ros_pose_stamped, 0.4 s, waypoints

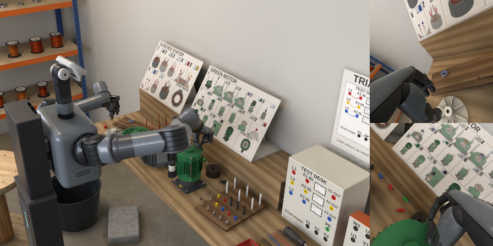R 619 -105 183, -1 -1 -100, 97 26 -1, 0, tips 17 34 107, 25 55 109, 6 44 69, -13 40 60. L 452 505 120, 0 0 -100, -70 -72 0, 36, tips 17 -20 123, 26 -73 125, 6 -73 125, -13 -40 67. Base. Camera -402 -1595 1292, 46 74 -48, 85 -53 0
right_pose: {position: {x: 0.6192, y: -0.1052, z: 0.1831}, orientation: {x: -0.608, y: -0.794, z: 0.007, w: 0.001}}
right_gripper: {position: 0.0000}
right_thumb: {thumb_x: 0.0169, thumb_y: 0.0341, thumb_z: 0.1072}
right_index: {index_x: 0.0246, index_y: 0.0546, index_z: 0.1088}
right_middle: {middle_x: 0.0056, middle_y: 0.0441, middle_z: 0.0689}
right_ring: {ring_x: -0.0133, ring_y: 0.0404, ring_z: 0.0603}
left_pose: {position: {x: 0.4522, y: 0.5053, z: 0.1198}, orientation: {x: 0.926, y: -0.377, z: 0.000, w: 0.002}}
left_gripper: {position: 0.0365}
left_thumb: {thumb_x: 0.0169, thumb_y: -0.0203, thumb_z: 0.1235}
left_index: {index_x: 0.0259, index_y: -0.0730, index_z: 0.1246}
left_middle: {middle_x: 0.0056, middle_y: -0.0735, middle_z: 0.1246}
left_ring: {ring_x: -0.0131, ring_y: -0.0404, ring_z: 0.0667}
base: {forward: 0.0000, left: 0.0000, turn_left: 0.000}

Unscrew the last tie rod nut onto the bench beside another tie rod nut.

right_pose: {position: {x: 0.6208, y: -0.1035, z: 0.1821}, orientation: {x: -0.345, y: -0.939, z: 0.005, w: 0.000}}
right_gripper: {position: 0.0002}
right_thumb: {thumb_x: 0.0187, thumb_y: 0.0437, thumb_z: 0.1032}
right_index: {index_x: 0.0236, index_y: 0.0451, index_z: 0.1028}
right_middle: {middle_x: 0.0056, middle_y: 0.0442, middle_z: 0.0639}
right_ring: {ring_x: -0.0133, ring_y: 0.0414, ring_z: 0.0570}
left_pose: {position: {x: 0.4527, y: 0.5056, z: 0.1191}, orientation: {x: 0.926, y: -0.378, z: -0.001, w: 0.002}}
left_gripper: {position: 0.0372}
left_thumb: {thumb_x: 0.0172, thumb_y: -0.0199, thumb_z: 0.1235}
left_index: {index_x: 0.0260, index_y: -0.0722, index_z: 0.1245}
left_middle: {middle_x: 0.0056, middle_y: -0.0734, middle_z: 0.1245}
left_ring: {ring_x: -0.0132, ring_y: -0.0405, ring_z: 0.0662}
base: {forward: 0.0000, left: 0.0000, turn_left: 0.001}
